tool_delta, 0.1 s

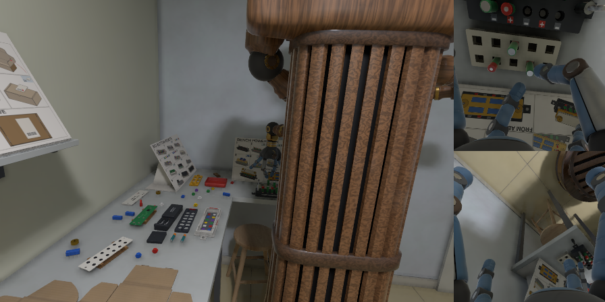R 751 266 1225, 0 100 0, -100 0 9, 195, tips 0 -110 179, 109 0 179, 0 109 179, -109 0 179. L 276 466 1412, 0 100 -1, -70 -1 -71, 25, tips 0 23 178, 141 0 162, 0 -22 179, -143 0 161. Base. Camera 553, 1 23 97, 100 -4 0

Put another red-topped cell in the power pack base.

R501500500r500500500 L499500507501499500501t500500500i504500496m500500500r495500496 B500500500
